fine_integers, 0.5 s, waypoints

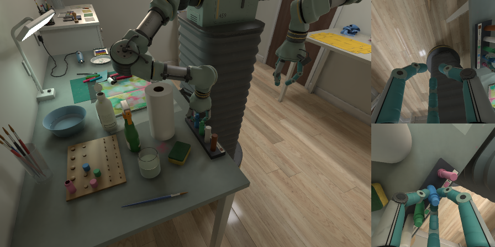R 290 -235 70, -22 2 -97, -9 100 4, 16, tips 0 -16 145, 15 7 146, -12 9 145. L 429 43 270, -1 0 -100, 24 -97 -1, 28, tips 0 22 147, 19 -11 147, -19 -11 146. Base. Camera 936 -566 648, -71 30 -64, 39 92 0
28990,-23481,6988,1412,-29152,-396,1555,0,-1565,14473,1495,747,14593,-1165,940,14452,42885,4286,26998,-31139,-3806,113,2768,0,2184,14697,1943,-1096,14676,-1851,-1069,14639,0,0,0

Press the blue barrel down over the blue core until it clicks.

28866,-23466,7231,1416,-29124,-408,2743,0,-2385,14572,2135,1113,14626,-1896,1257,14525,42810,4312,27048,-31151,-3810,94,2790,0,2182,14701,2018,-1080,14612,-1856,-1082,14635,-17,-1,-3
